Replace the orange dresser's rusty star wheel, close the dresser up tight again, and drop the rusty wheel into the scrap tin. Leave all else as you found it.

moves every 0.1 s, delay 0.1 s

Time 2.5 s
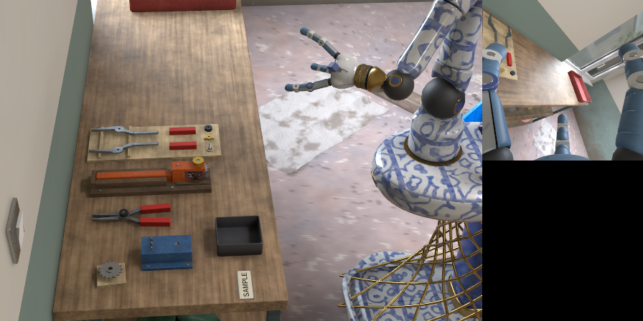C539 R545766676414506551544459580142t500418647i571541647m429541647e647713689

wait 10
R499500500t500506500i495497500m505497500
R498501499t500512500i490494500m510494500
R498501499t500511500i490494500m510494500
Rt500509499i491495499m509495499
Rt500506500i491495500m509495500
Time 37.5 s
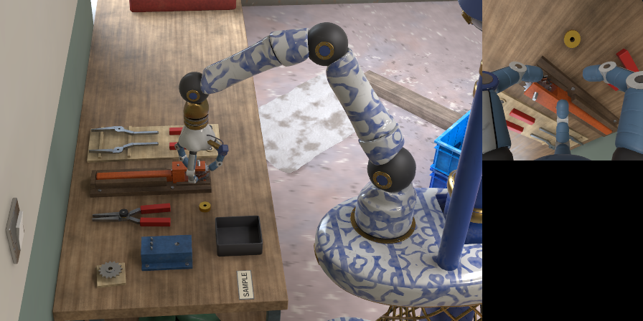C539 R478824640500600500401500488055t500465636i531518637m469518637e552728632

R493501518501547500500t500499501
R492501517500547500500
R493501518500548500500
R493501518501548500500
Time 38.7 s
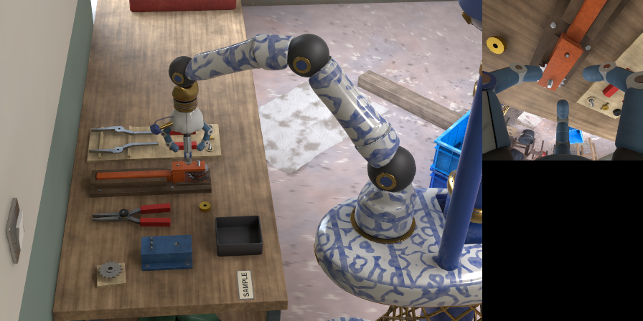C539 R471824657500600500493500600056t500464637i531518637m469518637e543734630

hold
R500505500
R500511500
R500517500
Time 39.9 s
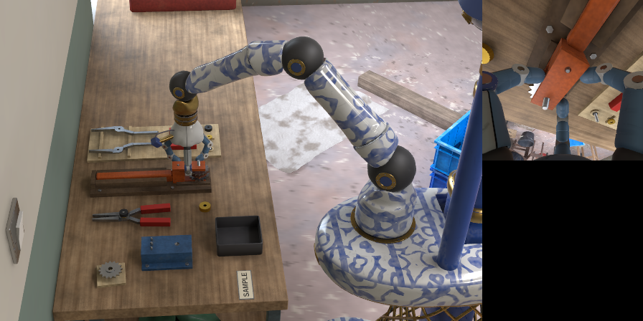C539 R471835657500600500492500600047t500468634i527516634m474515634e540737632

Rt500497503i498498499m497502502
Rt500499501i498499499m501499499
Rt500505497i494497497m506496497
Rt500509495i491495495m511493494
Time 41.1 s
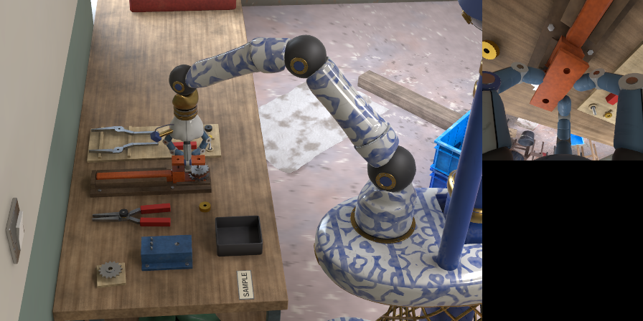C539 R471829657500600500492500600034t500468633i518513630m482513631e542735631

R497485500
R491488499
R485496498i498492497m502493497
R478503498
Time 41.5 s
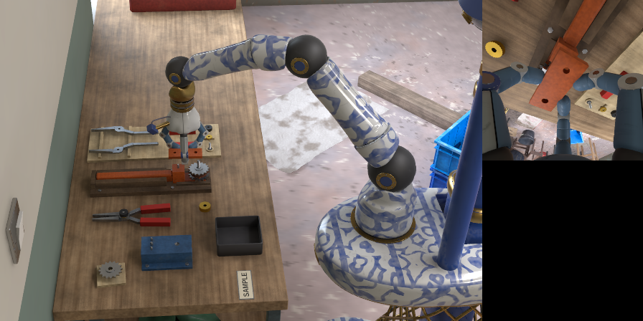C539 R467824657500600500493500600034t500467633i518512630m482512630e540736631

R471507497
R466508497
R465508496
R470508497i499493498m501493498
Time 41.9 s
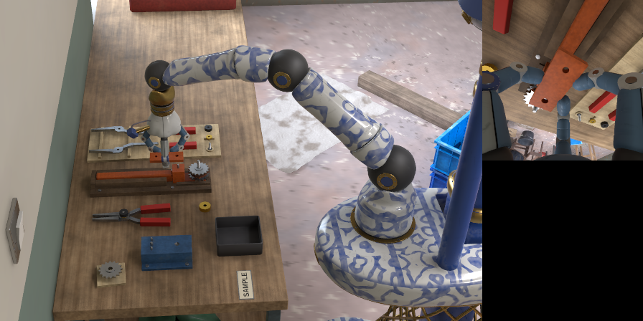C539 R453828656501600500493500600034t500467633i518512630m482512630e529749632

R478506498
R487503499
R495500499
R499499500
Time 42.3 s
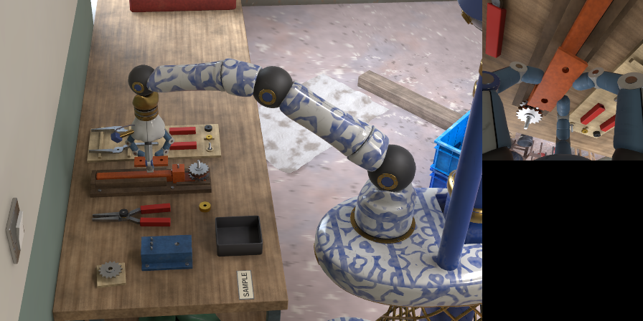C539 R447830655500600500493500600035t500467634i518511630m482511630e524756632

Rt500511495i499493498m500493499
hold
R500501500499500500500
R499505501497500499500i495496497m506496496
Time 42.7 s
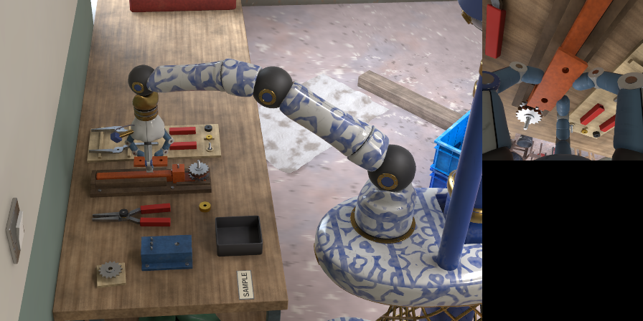C539 R447830655500600500493500600035t500467634i518511630m481511631e524757632

R499511502
R499516501499500499500
R500517500
R500514500
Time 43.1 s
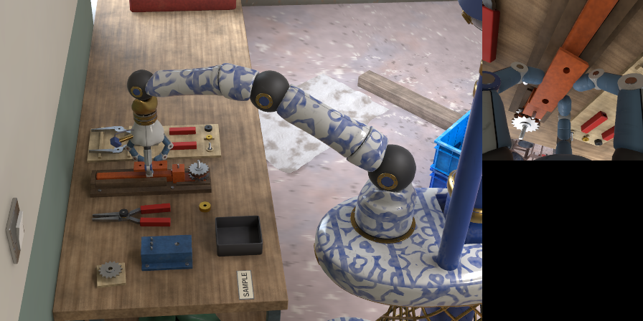C539 R446836656502600497493503600034t500468633i517513630m484513630e522761634

R500509500t500505498i498497499m502497499
Rt500501500i500499500m500499500
R500498500t500499501i501500500m499500500
Rt500499502i502501500m498501500
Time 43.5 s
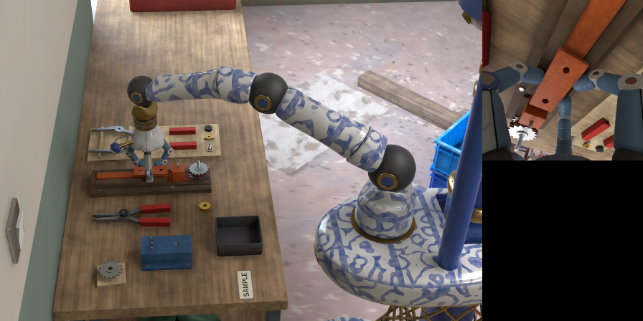C539 R446839656502600497493503600035t500466634i517513630m483513630e522762634

Rt500499502i502501500m498501500
Rt500498503i503501500m497501500
Rt500497504i509504503m491504503
Ri510503505m490503505
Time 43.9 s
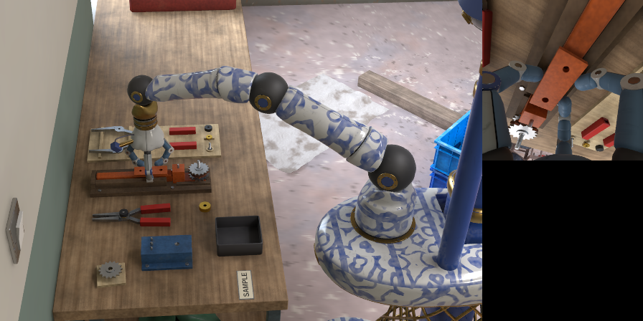C539 R446838656502600497493503600042t500464637i521515631m479515631e522761634

Rt500499501i506501501m494501501
R500495499501500501500t500494503i506502505m494502505
R501488499502500502500t500495502m496501504
R501479500t500498501m496501504
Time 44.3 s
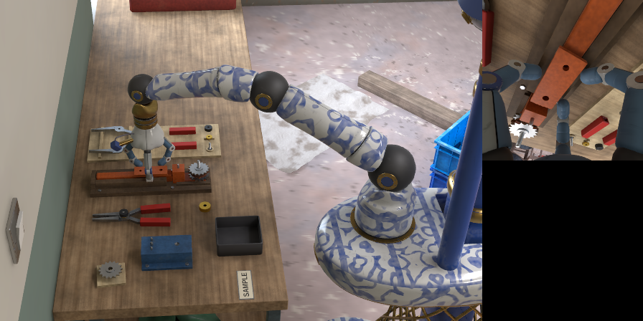C539 R446836656500600499493501600057t500460640i530518636m470518636e523759633

R502474500501501501500t500504499i499499498m501499498
R507475500501504500500t500512494i493495495m507496495
R515479500500507499500t500516493i490494496m510494496
R522488501500510500500t500512494i491494498m509494498
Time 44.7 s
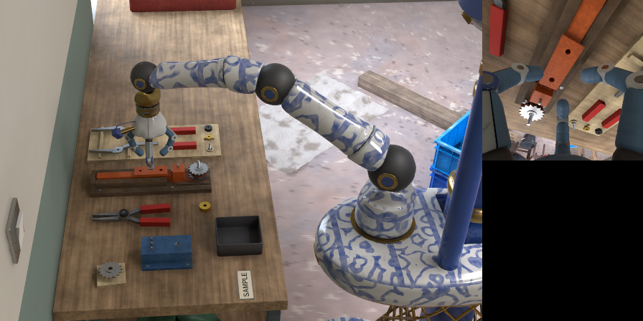C539 R450825656500600500498500600042t500471636i525515634m475515633e527752631

R527496501500513500500t500505497i495497499m505497499
R535499500500516499500i497498499m503498499
R542501501500519499500t500501500
R543502501500520500500t500499500
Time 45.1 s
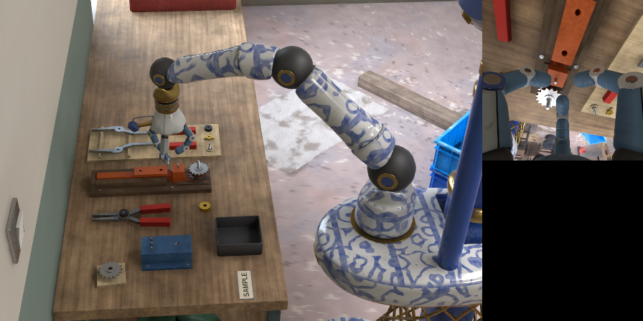C539 R464825656499600500522500598031t500476633i520511633m480511632e538738628

R539502501500518499500t500502500e526477496
R529502500500513499500
R519501500500509499500
R509500500
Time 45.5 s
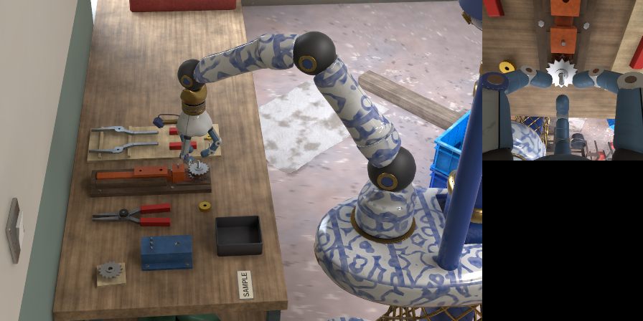C539 R478826655499600500542500591029t500478633i520511632m481511632e547730626

R503500500
hold
hold
R500505500
R500511500
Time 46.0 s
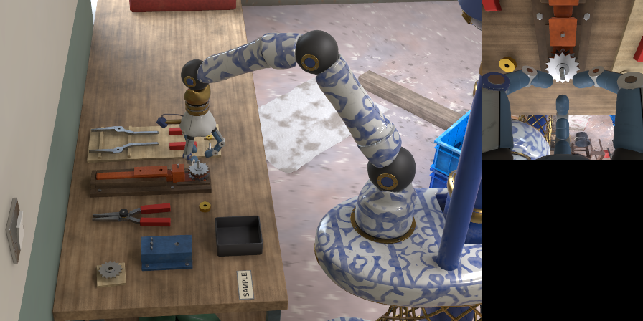C539 R478826655500600500543500590029t500478633i520511632m481511632e547730626

R499516500500501500500
R499519500
R500517500500500500500
R500511500
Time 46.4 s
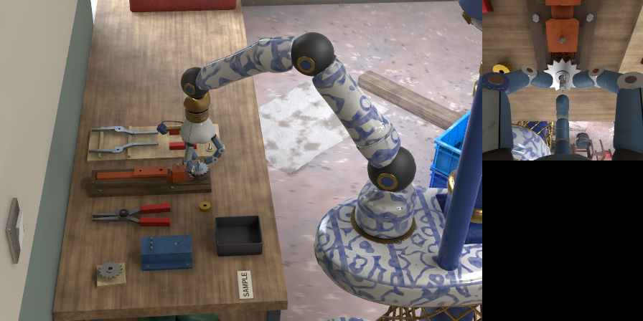C539 R478833655500600500544500590029t500478633i520511632m481511632e544732627

R501507500
R500505500
hold
Ri500500501m500500501
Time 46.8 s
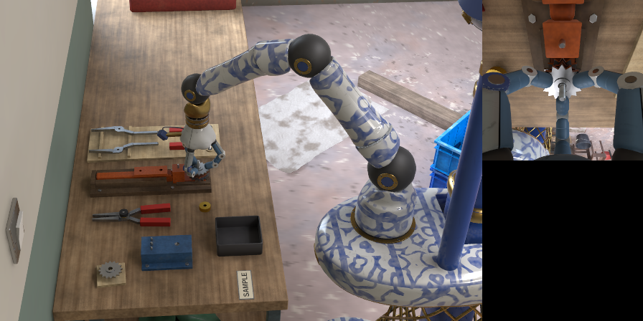C539 R478836655500600500543500590028t500478632i519511632m481511632e543733627

Rt500502501i498499501m502499501
Rt500504501i496498501m504498501
Rt500504500
Rt500504500i496498500m504498500
Rt500504500i496498500m504498500
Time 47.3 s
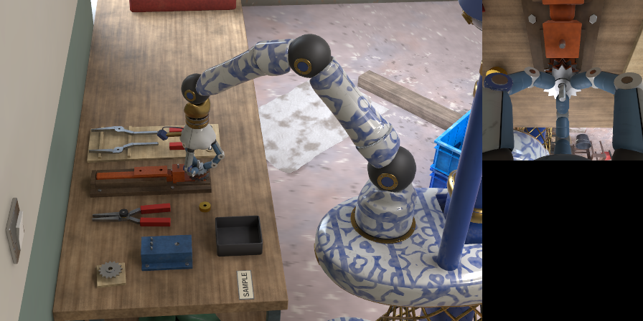C539 R478836655500600500543500590020t500482632i516509632m484509632e543733627

Ri496498500m504498500
Rt500499500i500499500m501499500
Rt500501498i497498497m504497497
hold
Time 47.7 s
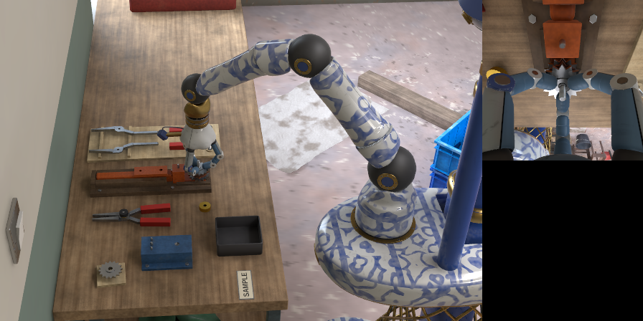C539 R478836655500600500543500590017t500483632i514508632m486508632e543733627

Ri497499498
Rm503498498
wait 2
R500497500
R500492500
R500485500t500502499
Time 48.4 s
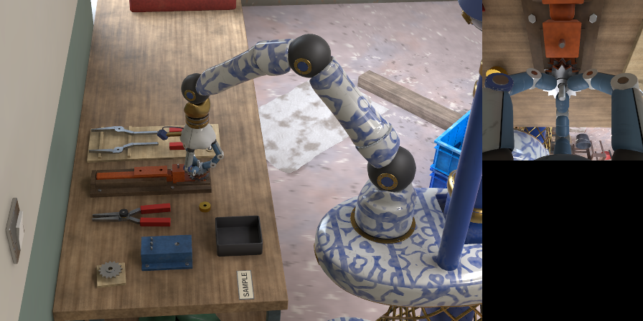C539 R478835656500600500543500590016t500483631i513508631m486508631e544732627

R500481500t500503499i496498498m504498498
R500479500t500504498i495497497m505497497
R500479499t500505498i494496497m506496497
R501483496i494496496m507496496
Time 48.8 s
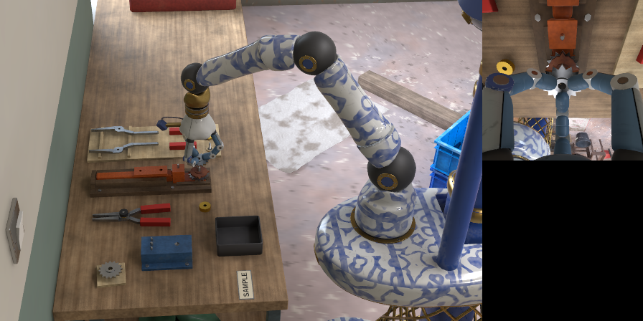C539 R478826655500600500544500590016t500483632i513508632m486508632e547730626

R502487493t500506497i493496495m508495495
R503494487i492495495
R505501480t500506496
R507506470
